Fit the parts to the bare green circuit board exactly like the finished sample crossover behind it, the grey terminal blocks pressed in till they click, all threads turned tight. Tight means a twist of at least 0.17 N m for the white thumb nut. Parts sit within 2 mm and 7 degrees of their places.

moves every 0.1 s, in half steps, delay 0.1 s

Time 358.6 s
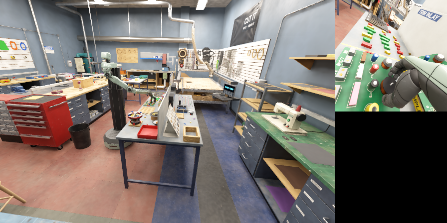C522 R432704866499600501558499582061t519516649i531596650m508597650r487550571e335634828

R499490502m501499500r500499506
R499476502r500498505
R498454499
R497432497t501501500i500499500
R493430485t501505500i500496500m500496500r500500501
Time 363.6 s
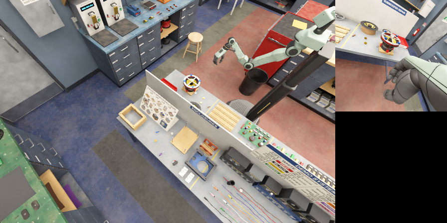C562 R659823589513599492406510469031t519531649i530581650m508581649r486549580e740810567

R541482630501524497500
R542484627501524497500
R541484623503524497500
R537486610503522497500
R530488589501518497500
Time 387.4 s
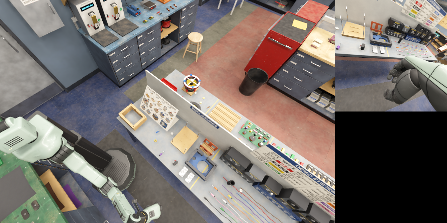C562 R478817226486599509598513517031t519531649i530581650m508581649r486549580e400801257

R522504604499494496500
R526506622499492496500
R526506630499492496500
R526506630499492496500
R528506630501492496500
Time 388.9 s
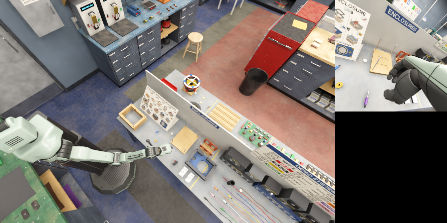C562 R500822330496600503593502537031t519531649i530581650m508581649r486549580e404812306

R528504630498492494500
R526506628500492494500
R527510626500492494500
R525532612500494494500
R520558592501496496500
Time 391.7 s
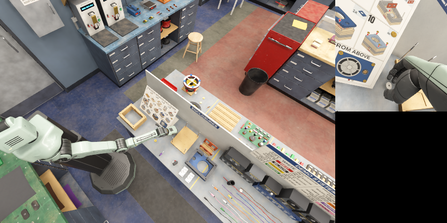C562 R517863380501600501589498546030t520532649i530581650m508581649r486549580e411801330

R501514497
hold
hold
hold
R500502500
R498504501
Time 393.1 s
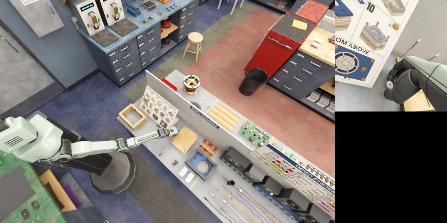C562 R518867379502600501589498546027t519533649i530579650m508579649r486549580e413800330

Rt500505500i500496500m500496500
Rt500505500i500496500m500496500
Rt500503499i500495500m500496500
Rt501504499i500499500m500499500
Rt501509498i500498499m500498499r500500498
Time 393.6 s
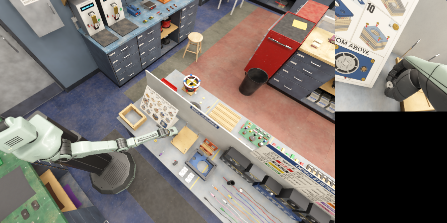C562 R518866379502600501589498546018t519537649i531574650m508574650r486549580e413800330

Rt502515496i499496498m500496498r500500496
R500502500i499495498
R500492500t501514496i499493498m499494497r500500496
R500478500r500500497
R502456499r500500497
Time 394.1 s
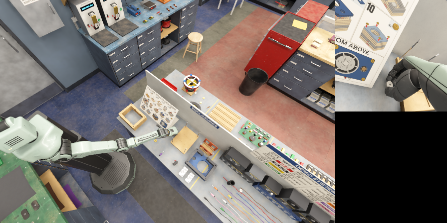C562 R518866379502600501589498546016t519539649i531574650m508574650r487549576e412800330

R499434498m500494498r500501497
R499404498
R500382500r500501497
R502370499
R498368494r500501497
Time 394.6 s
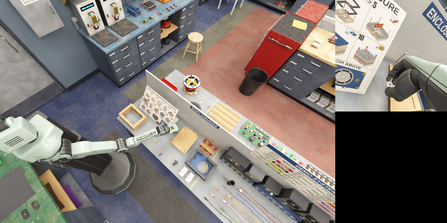C562 R518845379502600501589497545016t519539649i531574650m508574649r486550571e412800330

R487382473500500500500
R472404448499502498500
R456444420497506497500r500501499
R449474397497508497500
R441494385497508497500
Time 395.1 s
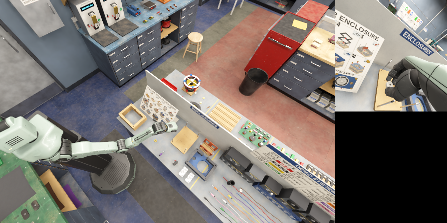C562 R513817368505600500590495543016t519539649i531574650m508574650r486551568e412801326

R439500379496508495500
R436502378496508495500
R436502378494508496500
R436502378494508496500
R436502378496508495500
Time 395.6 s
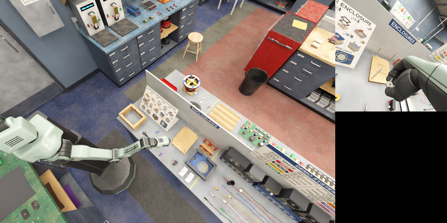C562 R496816336512599497593490536016t519539649i531574650m508574650r486552568e397816312

R438502375496508495500
R438502375495508497500
R438502377495508497500
R436502378496508495500
R436502378496508495500
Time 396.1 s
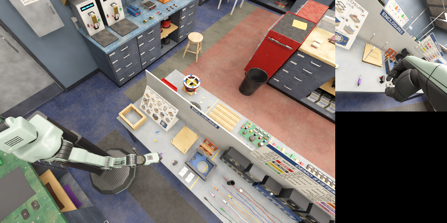C562 R479816302517598493594486530016t519539649i531574650m508574650r486552568e382824299

R436502376494508496500
R438502375494508496500
R438502377496510495500
R438502377496510495500
R438500377496508493500
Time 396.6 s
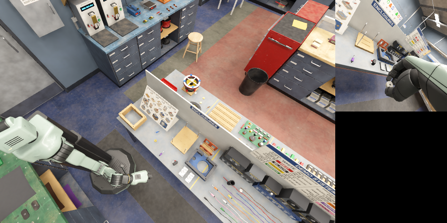C562 R462817269522597489595481523016t519539649i531574650m508574650r486552568e368828290

R444500390496508495500
R453502408495508497500t503512497
R468502435495504497500
R480500460497502499500
R491500480
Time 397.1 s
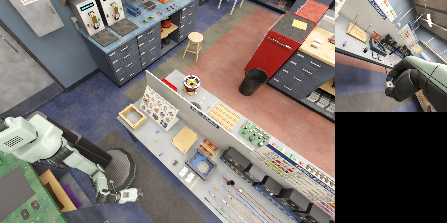C562 R448817242527595485595476518016t520539649i531574650m508574649r486552568e362829284

R497500492
R499500498
R500500500500502500500
Rt501513497
hold
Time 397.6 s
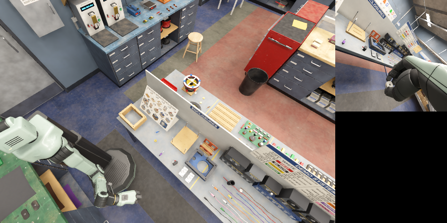C562 R447817239526595484596476517016t520539649i531574650m508573649r486552568e362828283

B499500498
B496500495
B492500491
B488500487
B484500482
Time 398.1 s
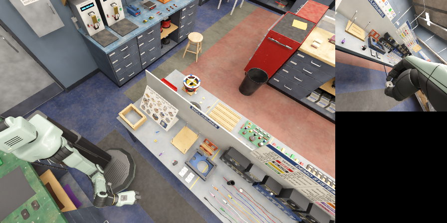C562 R445817238526595484596476515016t520539649i531574650m508574649r486552568e360828284

B481500478
B478501475
B475501471
R497498499 B471501468
B468501465
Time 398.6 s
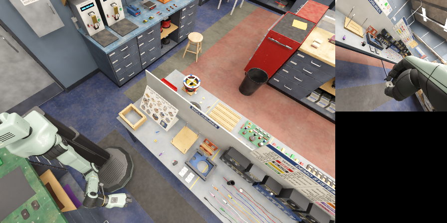C562 R428817234525595482597476507016t520539649i531574650m508574649r486552568e348828287

Rt500513496 B465501461
B461501457
B459502454
B457502450
R498500501 B454502449
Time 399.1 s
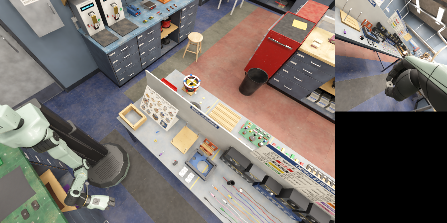C562 R398817231521595478597476492016t519539649i531574650m508574650r486552568e327828295

B451502446
B449503443
B447503440
B445503440
B443503437
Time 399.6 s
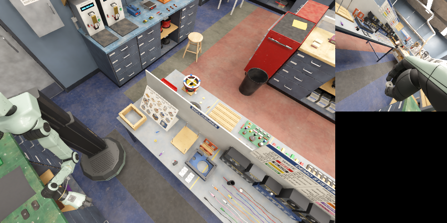C562 R361817233517595474593476473016t519539649i531574650m508574650r486552568e301828312

B442504435
B441504433
B440504434
B439504433
B438504431
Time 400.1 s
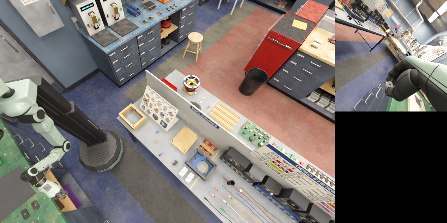C562 R315817247510595471584476451016t519539649i531574650m508574650r486552568e276828339

B437504431
B436505430
B437505430
B437505431
R502500499 B438505433
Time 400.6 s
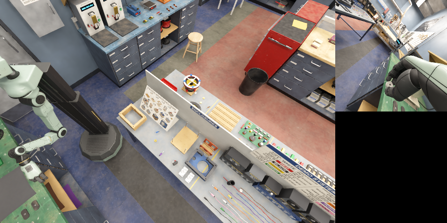C562 R266817278501595469565476428016t519539649i531574650m508574650r486552568e258828373

B438505433
B439504434
B440504434
B441504434
B442504436
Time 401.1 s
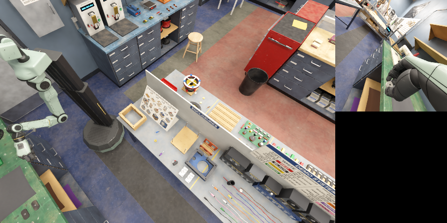C562 R233817316493595470544476414016t519539649i531574650m508574650r486552568e250828411

B444504438
B446504441
B448504444
Rt502513497i498493498 B450504447
B452503450
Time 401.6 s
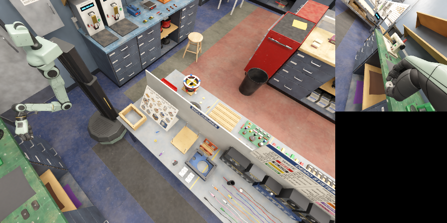C562 R211817358486595473522476405016t519539649i531574650m508574650r486552568e251828446

B454503454
B457503455
B460502459
R501500497 B463502464
B465502466
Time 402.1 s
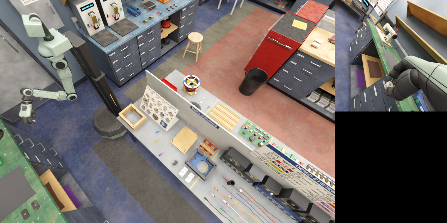C562 R202817395480595476502476403016t519539649i530574650m508574650r486552568e258828473

B468501470
B472501475
B475501477
B478501481
B482500485
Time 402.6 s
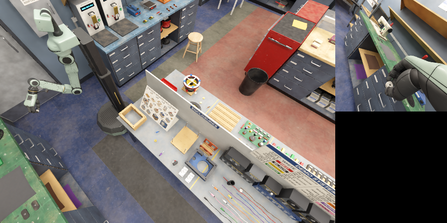C562 R200816421477595479489476404016t519539649i530574650m508574650r486552568e266828490

R501500497 B486500488
B489500489
R499502498 B492500491
hold
hold
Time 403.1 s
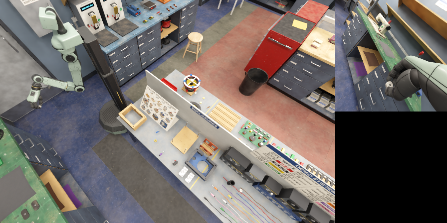C562 R202817431476595480485476404016t519539649i530574650m508574650r486552568e271828497

hold
hold
hold
hold
hold
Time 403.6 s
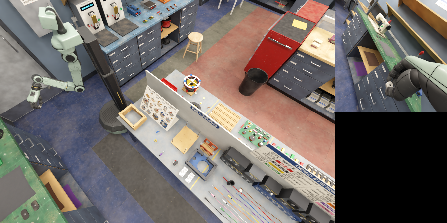C562 R202817431476595480485476404016t519539649i530574650m508574650r486552568e271828497

hold
hold
B499500501
B495500502
B489500504
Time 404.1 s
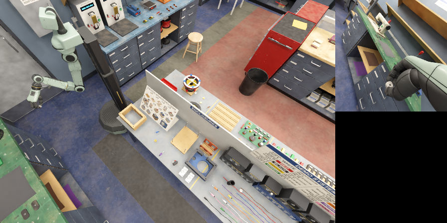C562 R202817431476595480484476404016t519539649i530574650m508574650r486552568e271828498

B482500508
B476500512
B470499515
B464499517
B459499517
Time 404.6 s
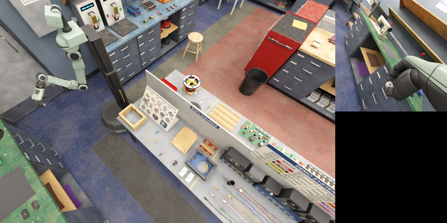C562 R212817436477595480486476404016t519539649i530574650m508574650r486552568e280828504

B455499518
B451498520
B447498521
B443498520
B440498520
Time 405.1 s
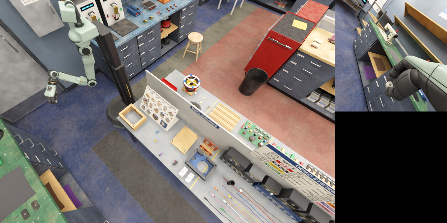C562 R234817444478595478492476403016t519539649i530574650m508574650r486552568e301828518

B438498521
B437498521
B437498521
B436498521
B436498521
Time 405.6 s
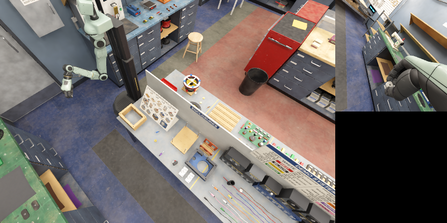C562 R270817463480595476501476403016t519539649i530574650m508574650r486552568e327828540

B437498520
B439498519
B441499518
B444499517
B448499518
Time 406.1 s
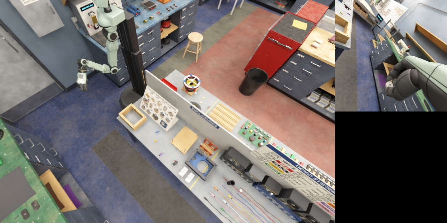C562 R300817483482595475509476403016t519539649i530574650m508574650r486552568e351828564

B452499517
B456499515
B461499513
B466499511
B472499509
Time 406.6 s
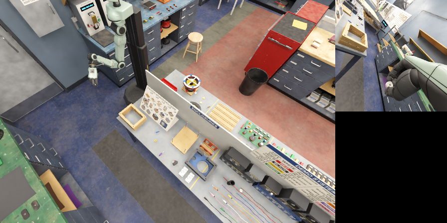C562 R322817499484595474515476404016t519539649i530574650m508574650r486552568e368828584

B478499506
B484499504
B490499503
hold
hold
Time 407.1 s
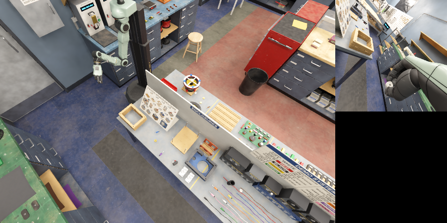C562 R331817507484595473518476404016t519539649i530574650m508574650r486552568e374828592

hold
hold
hold
hold
hold
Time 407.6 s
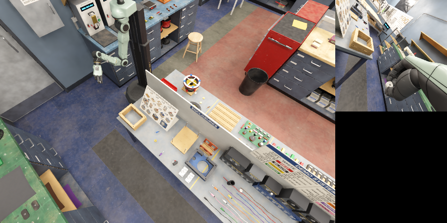C562 R331817506484595473518476404016t519539649i530574650m508574650r486552568e374828592

hold
B500500500
B499500499
B496500497
B493500493
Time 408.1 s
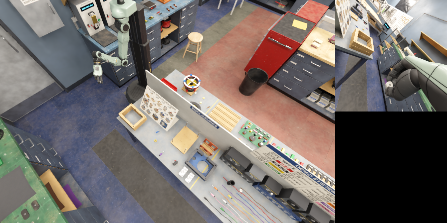C562 R331817506484595473518476404016t519539649i530574650m508574650r486552568e374828592

B490500490
B488500487
Rt501513496 B485500484
B482500482
B479501480
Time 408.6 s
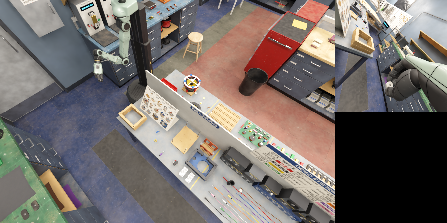C562 R331817514484595474515476404016t519539649i530574650m508574650r486552568e376828598

B477501476
B475501475
B472501473
R498500501 B469501470
B466502468
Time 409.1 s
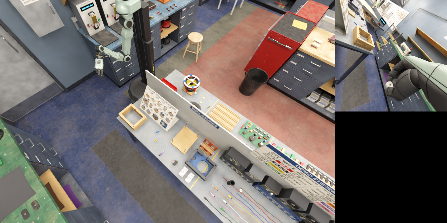C562 R329817531482595475507476403016t519539649i530574650m508574650r486552568e381828612

B464502467
B462502466
B460502465
B458502464
B455502462
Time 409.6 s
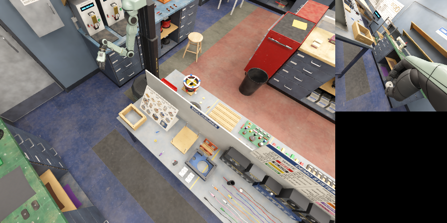C562 R328817558479595478495476403016t519539649i530574650m508574650r486552568e390828631

B453503460
B451503459
B450503460
B448503459
B446503457
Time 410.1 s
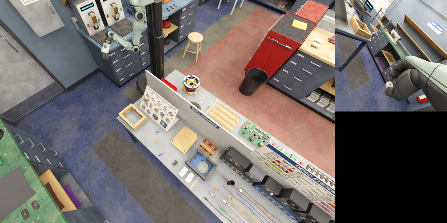C562 R333817592476595481480476405016t519539649i530574650m508574650r486552568e406828655

B444503456
B443503453
B441503452
B440503451
B439503450
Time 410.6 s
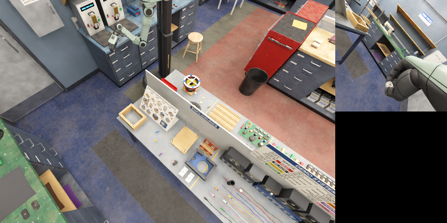C562 R346817631473595486463476410016t519539649i530574650m508574650r486552568e430828679

B438504448
B436504447
B435504448
B435504448
R502500499 B434504446
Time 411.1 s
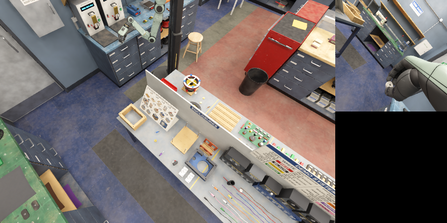C562 R366817667471595491447476419016t519539649i530574650m508574650r486552568e460828701

B434504445
B433504445
B433504445
B432504445
B432504445
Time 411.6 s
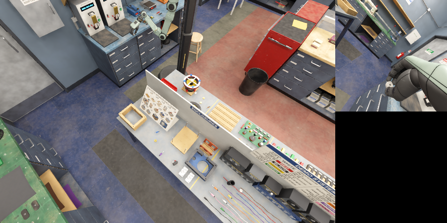C562 R402817707469595499429476434016t519539649i530574650m508574650r486552568e497828717

B432504446
B433504446
B433504446
B432504446
B433504447
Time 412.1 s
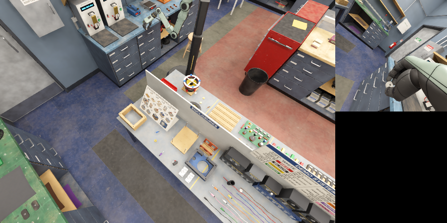C562 R442817736470595506416476451016t519539649i530574650m508574650r486552568e538828724

B434503448
B435503449
R497500499 B435503448
B436503448
B437503449
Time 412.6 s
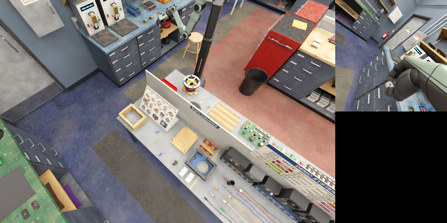C562 R487817754472595512408476470016t519539649i530574650m508574650r486552568e577828722

B438503450
B439503451
B440503452
B442503453
B443502455
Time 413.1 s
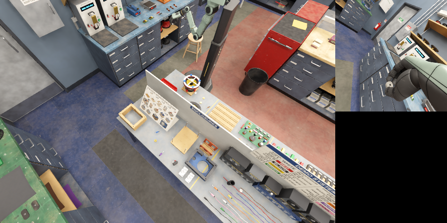C562 R531817763475595517403476490016t519539649i530574650m508574650r486552568e614828713

B445502457
B446502456
B448502457
B450502460
B452502461
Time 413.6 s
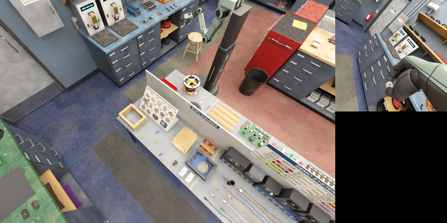C562 R571817762478595522403476507016t519539649i530574650m508574650r486552568e643828699

B454502462
R497500499 B456502464
B458501467
B460501469
B462501470
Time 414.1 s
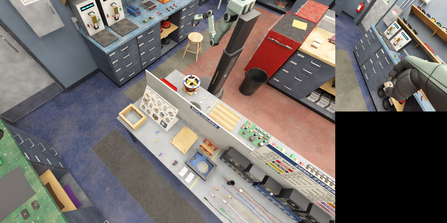C562 R604817756482595525405476521016t519539649i530574650m508574650r486552568e666828683

B464501471
B467501474
B470501476
B472501478
B474500480
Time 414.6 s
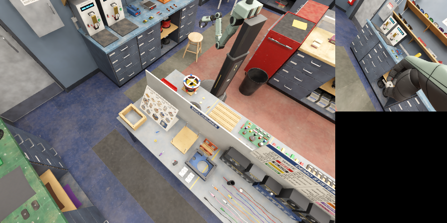C562 R628817749485595527408476532016t519539649i530574650m508574650r486552568e681828669

B477500483
R497500499 B480500484
B482500484
B485500487
B488500489
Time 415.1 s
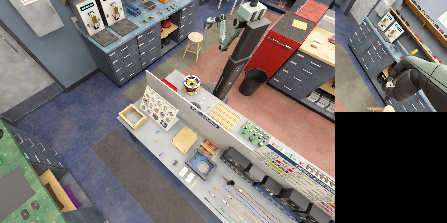C562 R642817742486595528411476538016t519539649i530574650m508574650r486552568e690828659

B491500491
B493500492
B496500495
hold
hold
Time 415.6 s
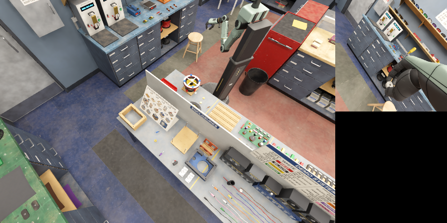C562 R648817739487595528412476541016t519539649i530574650m508574650r486552568e693828655

B500500500
B498500501
B494500505
B488500510
B482500515
